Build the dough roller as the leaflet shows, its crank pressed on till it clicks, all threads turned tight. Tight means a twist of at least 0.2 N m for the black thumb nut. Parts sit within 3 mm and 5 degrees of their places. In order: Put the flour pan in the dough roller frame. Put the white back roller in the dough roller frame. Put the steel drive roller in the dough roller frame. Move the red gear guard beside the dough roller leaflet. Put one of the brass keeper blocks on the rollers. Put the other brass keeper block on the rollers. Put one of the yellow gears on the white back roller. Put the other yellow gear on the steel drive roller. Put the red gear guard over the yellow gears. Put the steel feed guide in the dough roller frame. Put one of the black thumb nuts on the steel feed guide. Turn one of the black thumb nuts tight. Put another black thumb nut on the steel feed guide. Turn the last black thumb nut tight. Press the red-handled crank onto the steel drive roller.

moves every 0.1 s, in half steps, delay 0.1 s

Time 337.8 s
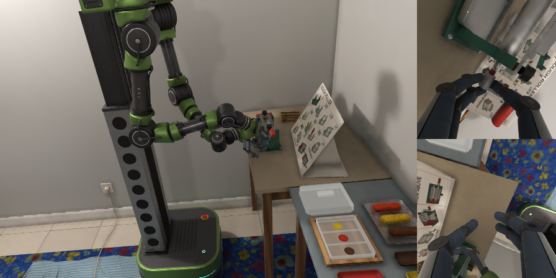C530 R535688530527596498411524461028t500477646i512522647m488522647e416649523 L549697568590544507537418544007t500515644i512487646m488494646e447649618

L498500522t500476488i500524487
L497500520i500525487m500516492
L497502518t500475487i500526486m500518491
L497502516t500471484i500529484m500520489
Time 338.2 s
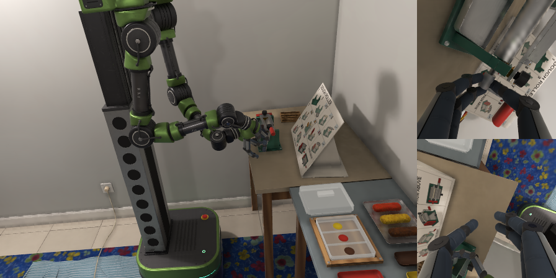C530 R535688530527596498411524461028t500477646i512522647m488522647e416649523 L549696571590544506537418544006t500514644i512487646m488494646e445649621

L497502520t500469481i500532481m500524486
L498502524t500468480i500533480m500525485
L498504524m500526484
Lt500468478i500530484m500528482
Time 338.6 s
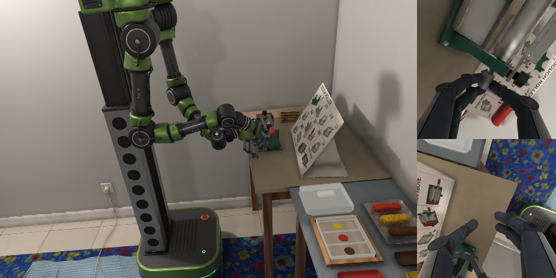C530 R535688529527596498411524461028t500477646i512522647m488522647e416649523 L549696571590544505538419544005t500511643i512486646m488493646e444650623

hold
hold
Lt500472481
hold
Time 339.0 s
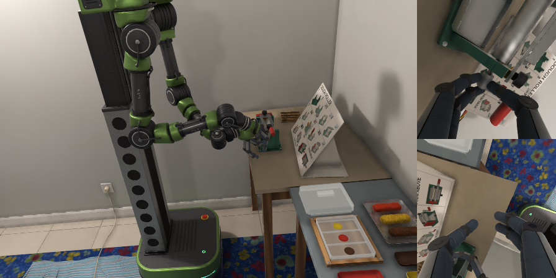C530 R535688530527596498411524461028t500477646i512522647m488522647e416649523 L549696572590544504538419545004t500509641i512484646m488492647e444650623

L495506514
L496506506
L496506498
L497506490
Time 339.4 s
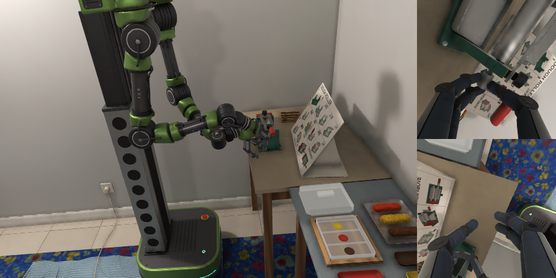C530 R535688530527596498411524461028t500476646i512522647m488522647e416649523 L549696572590544505538419545004t500509642i512485646m488492647e444650623

L497506486
L499506482
L499506482
hold
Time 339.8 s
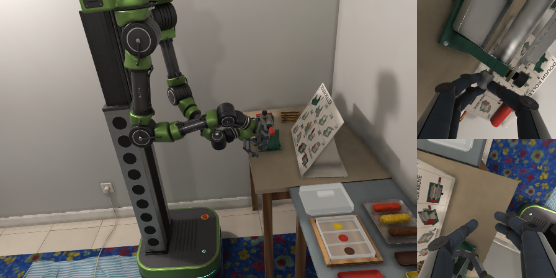C530 R535688531527596498411524461028t500477646i512522647m488522647e417649523 L549696571590544506537418545003t500509642i512485646m488493646e445649621

hold
hold
Li500529485m500527484
hold
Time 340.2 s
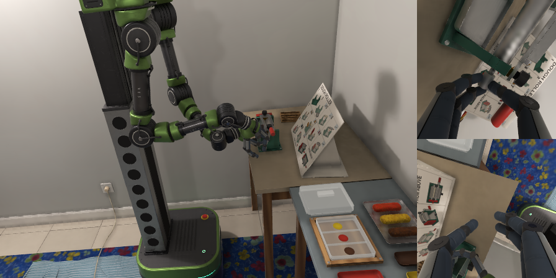C530 R535688531527596498411524461028t500477646i512522647m488522647e417649523 L549696571590544507536418545003t500511642i512486646m488494646e446649620

Lt500476486i500523489m500521488
L499502492t500491496i500508497m500507496
L498502496t500501500i500499500m500499500
L498502498t500501500i500498500m500497500
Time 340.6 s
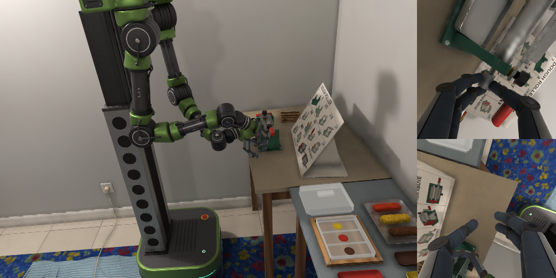C530 R535688530527596498411524461028t500477646i512522647m488522647e417649523 L549696571590544507537418544005t500512642i512486646m488494646e446649620

R498502496 Lt500502500i500497500m500496500
L500502496t500503500i500496500m500495500
Lt500512502i500491500m500482500
Lt500515502i500493500m500480499
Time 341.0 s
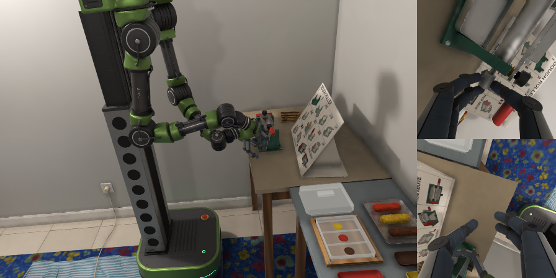C530 R535688530527596498411524461028t500476646i512522647m488522647e416649523 L549696571590544507537418544013t500516643i512482646m488489646e445649621

Lt500516502m500488500
Lt500505501i500498500m500496500
Lt500497501m500501501
hold
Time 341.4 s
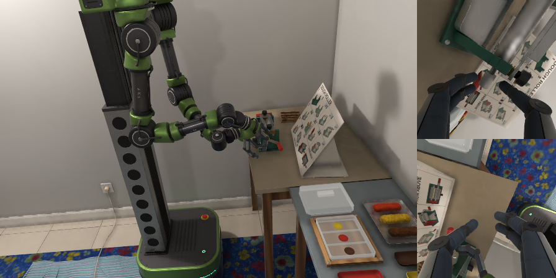C530 R535688530527596498411524461028t500477646i512522647m488522647e416649523 L549696570590544507537418544038t500530645i512476646m488474646e446649620

hold
hold
hold
L496500498
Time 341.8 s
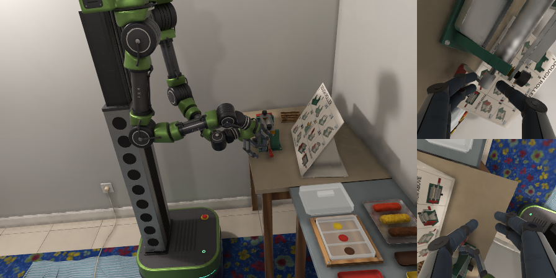C530 R535688530527596498411524461028t500477646i512522647m488522647e416649523 L549696571590544507537418544033t500526645i512475646m488475647e446649621

L482494497
L462484497498500498500
L439472494
L423460494
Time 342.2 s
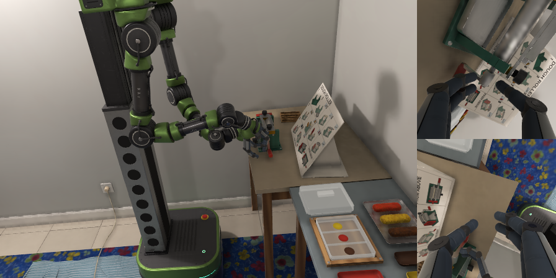C530 R535688530527596498411524461028t500477646i512522647m488522647e416649523 L546695571590544507537418544033t500526646i512475646m488475647e444650622

L417448496
L421440496
L436444497
L452454498
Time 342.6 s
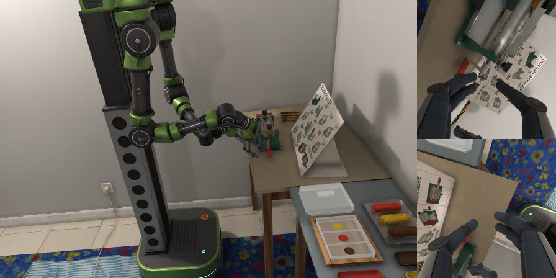C530 R535688530527596498411524461028t500476646i512522647m488522647e416649523 L534687570590544506537418545033t500526646i512475646m488475647e439651629

L470472498
hold
hold
hold
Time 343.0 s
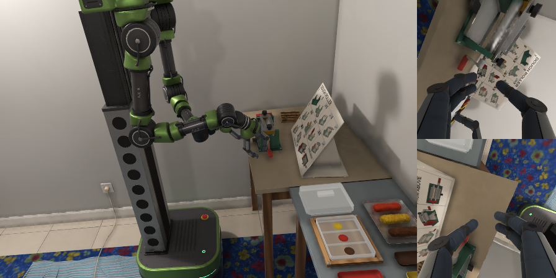C530 R535688530527596498411524461028t500476646i512522647m488522647e416649523 L529682570590544506536418545033t500526646i512475646m488475647e437651633

hold
hold
hold
hold
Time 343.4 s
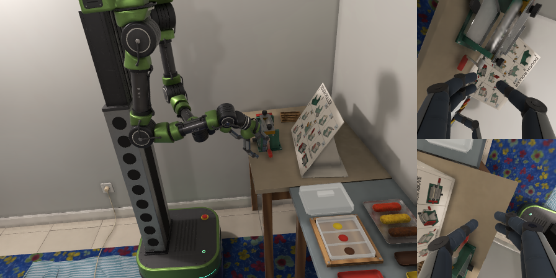C530 R535688530527596498411524461028t500477646i512522647m488522647e416649523 L529682570590543506536418545033t500526646i512475646m488475647e437651633

hold
hold
hold
hold
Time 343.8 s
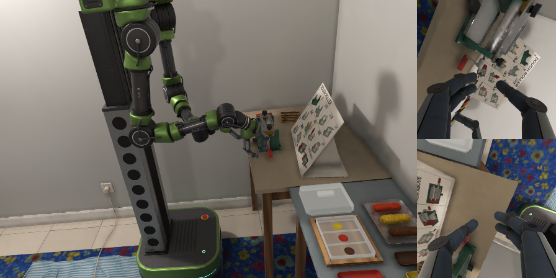C530 R535688530527596498411524461028t500477646i512522647m488522647e416649523 L529682570590543506536418545033t500526646i512475646m488475647e437651633

done
